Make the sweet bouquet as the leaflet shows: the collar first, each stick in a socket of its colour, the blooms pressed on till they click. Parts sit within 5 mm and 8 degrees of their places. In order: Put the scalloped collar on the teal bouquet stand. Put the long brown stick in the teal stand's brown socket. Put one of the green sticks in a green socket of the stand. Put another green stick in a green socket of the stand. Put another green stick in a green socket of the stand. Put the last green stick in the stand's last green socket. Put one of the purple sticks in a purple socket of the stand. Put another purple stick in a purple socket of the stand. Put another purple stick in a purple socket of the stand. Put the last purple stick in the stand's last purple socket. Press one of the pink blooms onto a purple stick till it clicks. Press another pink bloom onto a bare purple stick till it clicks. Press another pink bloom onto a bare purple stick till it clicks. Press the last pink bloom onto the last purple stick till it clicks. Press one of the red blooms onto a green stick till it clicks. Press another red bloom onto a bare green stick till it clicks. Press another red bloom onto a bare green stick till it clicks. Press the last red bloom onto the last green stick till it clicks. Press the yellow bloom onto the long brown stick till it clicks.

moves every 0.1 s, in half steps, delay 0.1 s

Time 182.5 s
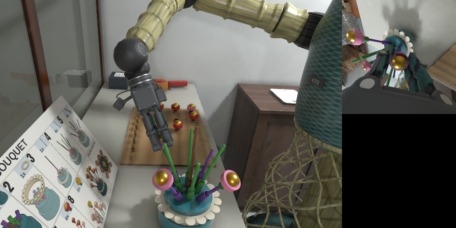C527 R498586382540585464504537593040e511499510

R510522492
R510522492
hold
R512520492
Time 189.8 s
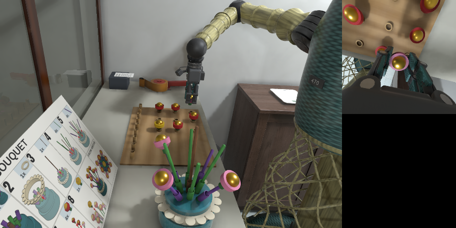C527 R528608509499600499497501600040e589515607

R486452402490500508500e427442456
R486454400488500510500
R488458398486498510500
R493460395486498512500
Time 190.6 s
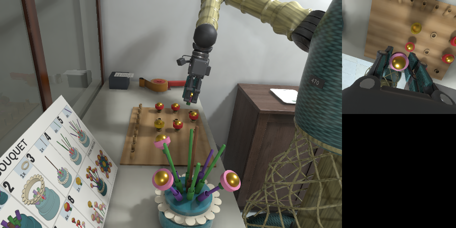C527 R523589466484597484495515599040e558491585

R509466394484498511500e445474437
R514468393484498511500e443478433
R515472395486500512500e441480424
R518472393485500514500
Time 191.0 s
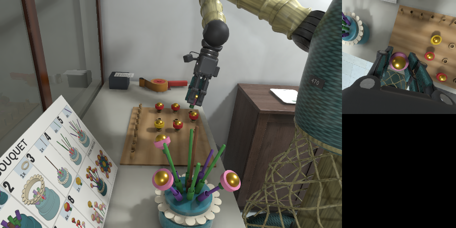C527 R525583446477594475493524597040e545484570

R520474392486500512500
R524474393488498510500
R525478395490498508500e445488398
R527480395490500508500
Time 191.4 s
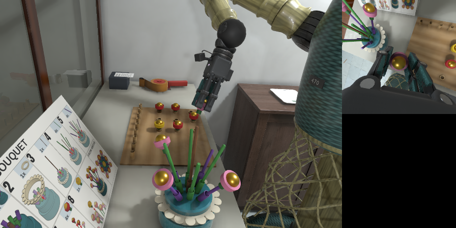C527 R529576421468588466491532594040e532478549

R529482396491500506500
R531486398493500505500
R526492413
R519500432
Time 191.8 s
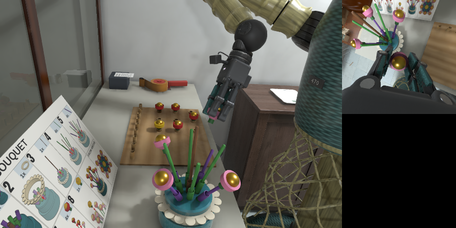C527 R536572398464585462489537592040e522475525

R508510459498498500500e482516456
R497518481e485524481
R493518493
R495512495
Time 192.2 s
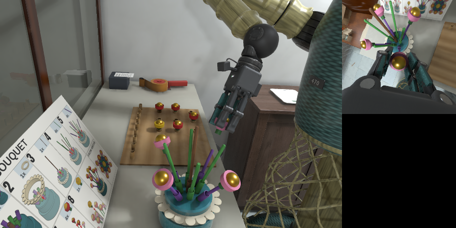C527 R538574388464585461489537592040e518476513

hold
hold
hold
hold
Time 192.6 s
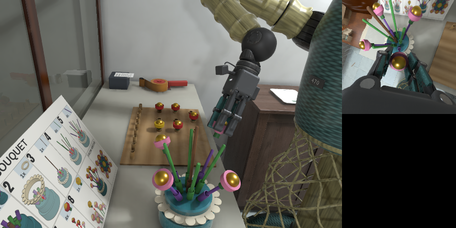C527 R537576388464585461489538592040e518478512

hold
hold
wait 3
R501512496
R501524496498500500500
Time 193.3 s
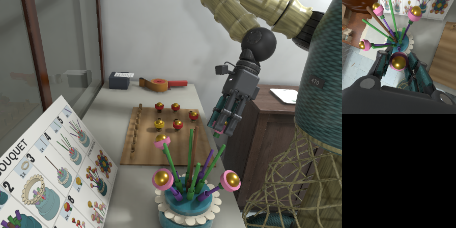C527 R537576388464584461489538592040e518478512

R499530494
R497528493
R496522491
R495516493
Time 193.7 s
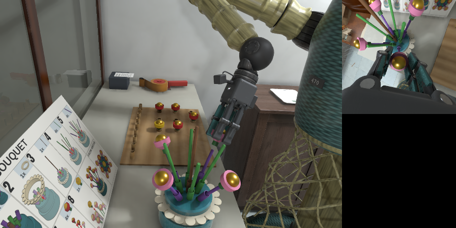C527 R536582386464584460489539592040e515482510

R495510495
R497508495
R499508496
R497508495
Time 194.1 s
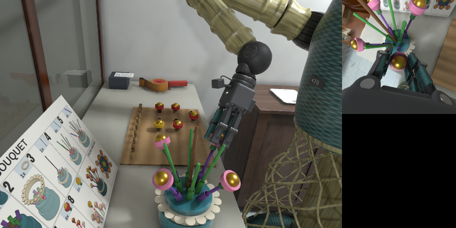C527 R535584385464584460489539592040e514484508

hold
hold
R503494505
R508478510
R510464512
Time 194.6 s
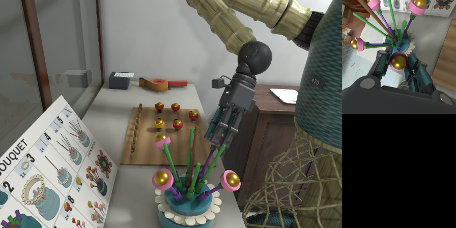C527 R536584386464584460489539592040e515484509

R506460509
R501470504502500500500
R498484500
R498494500
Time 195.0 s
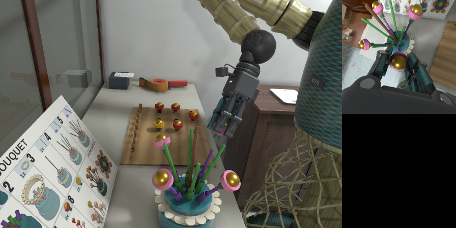C527 R537577388464584460489538592040e517478512

R500498500
hold
hold
hold
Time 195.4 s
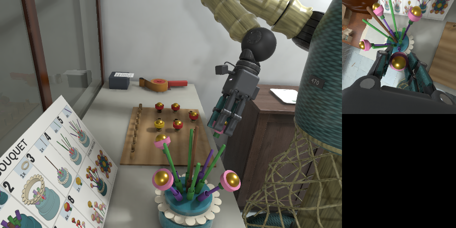C527 R537576388464584461489538592040e518477512

hold
hold
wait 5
R502512498
R502526498
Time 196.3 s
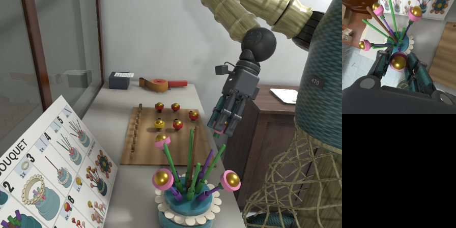C527 R537576388464584461489538592040e518477512

R499530494498500500500
R496528491
R495522493
R495516495
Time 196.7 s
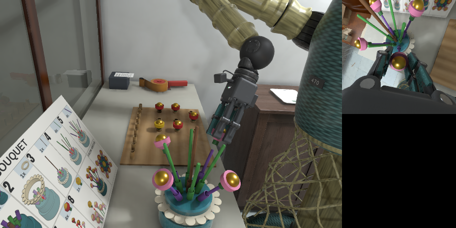C527 R536582386464584460489539592040e516482510

R497510495
R497508495
R497506495
R499506496
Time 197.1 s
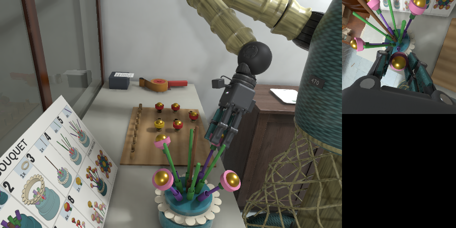C527 R535584385464584460489539592040e515484508

R500504498
hold
hold
R497506495
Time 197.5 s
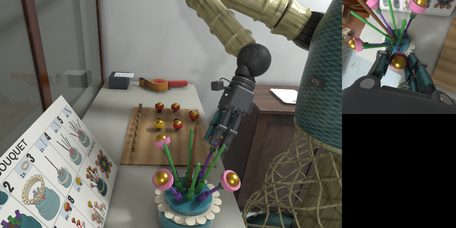C527 R535585385464584460489539592040e514484508

R493514493
R492518490
R491516492
R489520492
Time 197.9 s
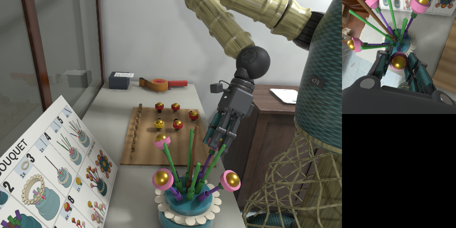C527 R535587384464584460488539591040e514486507

R490522490
hold
hold
hold
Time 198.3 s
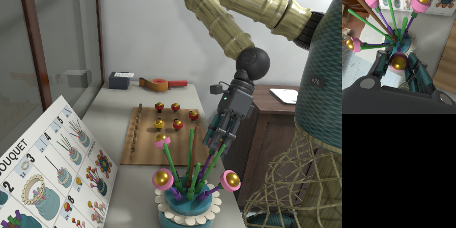C527 R534588384464584460488539591041e513486506

R492508497e498510498
R496502499502500500520e497506506
R498500500e500500500
hold
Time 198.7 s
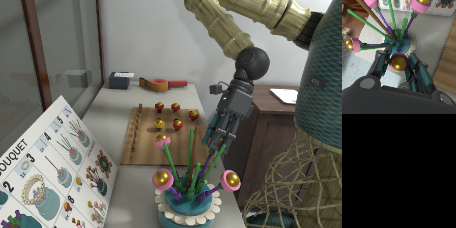C527 R534588384464584460488538592052e513487507

R502498500
R502496502
R507484507
R515466517
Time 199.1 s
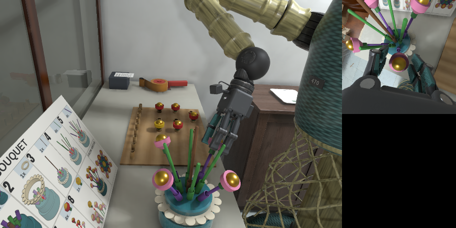C527 R534587384464584460488538592060e513487506

R522450526
R523444539500500498500
R513458561503500496500
R499480583505500495500
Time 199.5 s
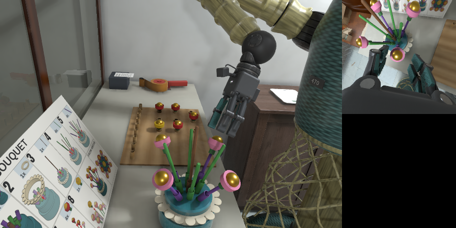C527 R539577391464584460488538592060e518479514

R485500601508500491500e541496611
R478516608512500490500e542506614
R472528607517500487500e542508601
R469534604519502483500e543508589
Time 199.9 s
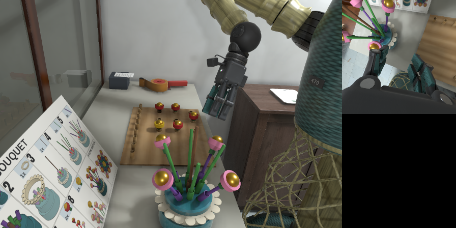C527 R536577413469589466490533594060e526477536

R467538602522502482500e538510578
R467542602522500482500e536514568
R465544599522500482500e532516559
R464548597522502482500e525520549
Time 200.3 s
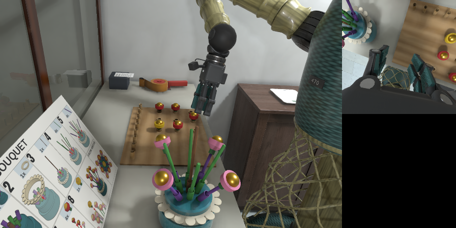C527 R529586435482596479494520598060e535480554

R464550597522502482500e523522543
R464554597521500484500e519524538
R464556595519500487500e518528536
R465558591516500489500e516530533
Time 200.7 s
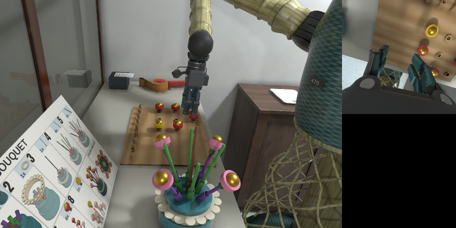C527 R521596455494600493496507600060e540485565

R470560584512500490500e515528529
R474558573509500494500e512530525
R481548547
R491538525
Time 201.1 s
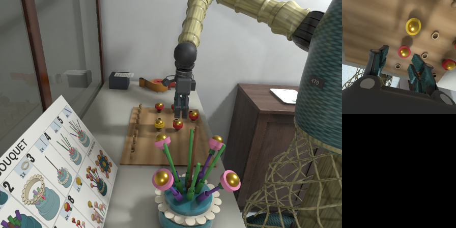C527 R515609472500600500496500600060e544492572

R496524509
R500514502
hold
hold
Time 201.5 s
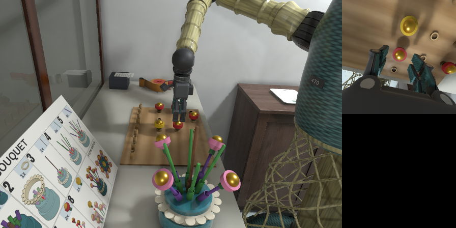C527 R514613474500600500496500600060e544494573

hold
R502512500
R502528502
R501542504500502500500e490522498
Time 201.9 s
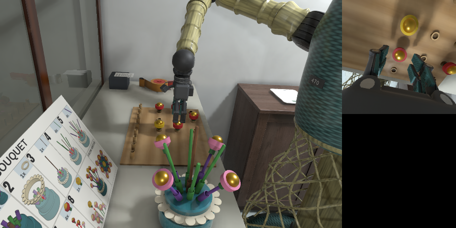C527 R514615474500600500496500600060e543495572

R501546504e489526496
R502542502e489522496
R500530498
R500516498
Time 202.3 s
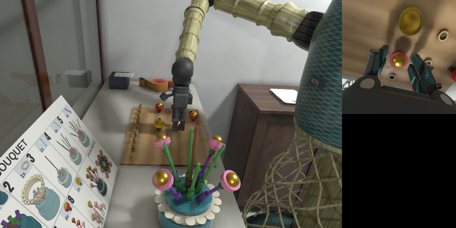C527 R514624475500600500497500600060e541499571

hold
R502500500
R502500500500500500470
hold
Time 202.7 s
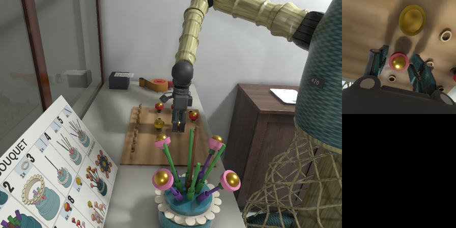C527 R514626475500600500497500600060e540500570

hold
hold
R500496498
R500482498
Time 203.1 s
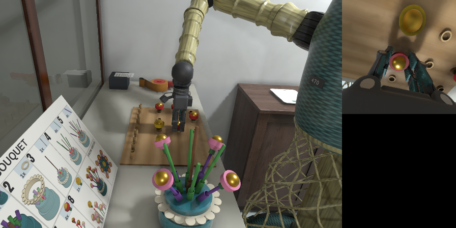C527 R514626475500600500497500600040e540500570

R500464498
R499452492
R501448482e505476497
R499434461e495470483
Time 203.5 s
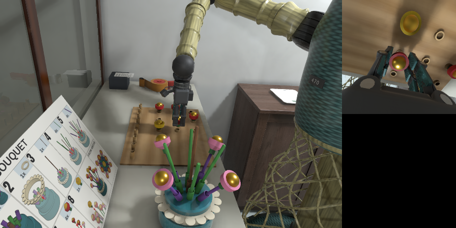C527 R514618474500600500497500600040e542497571

R500422445502500498500e486458467
R502416435504500499500e480448454
R503416431504500499500e478446445
R501418427504500501500e477446439
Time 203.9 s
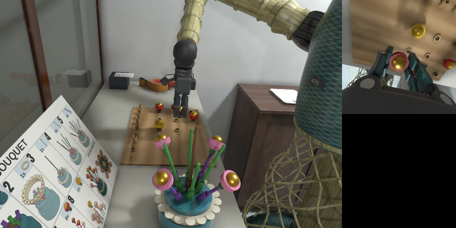C527 R514601462500600502497498600040e539488565

R502422425506500501500e475444434
R502426423506500499500e475448426
R501428419506500499500e476448422
R501430417508500499500e477450416
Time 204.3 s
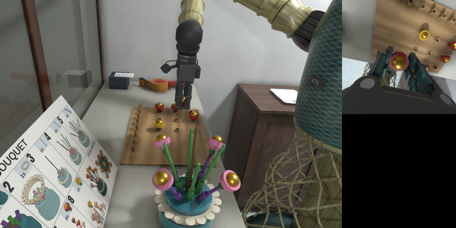C527 R515584446500600507497493600040e534476551

R501432415508500499500e480452411
R500436413508500499500e482454409
R502438411508498501500e485458406
R503442409508498501500e488462402
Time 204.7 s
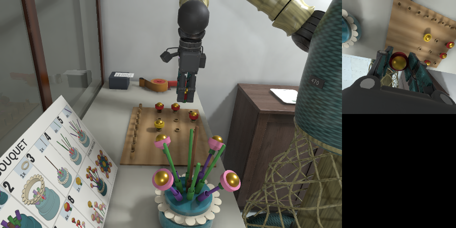C527 R515571430500599513497487599040e530465531

R503446407508500499500e490466401
R501450405508500499500e493470397
R502454403508500501500e495474395
R502458401508500501500e497480394
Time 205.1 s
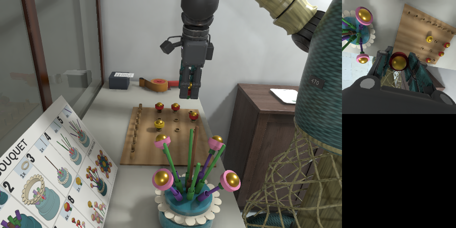C527 R515559410500598519496481598040e527458509

R502462399508500501500e498486390
R503470397508500501500e500492390
R501476396506500501500e504496389
R501482394506500501500e506504389
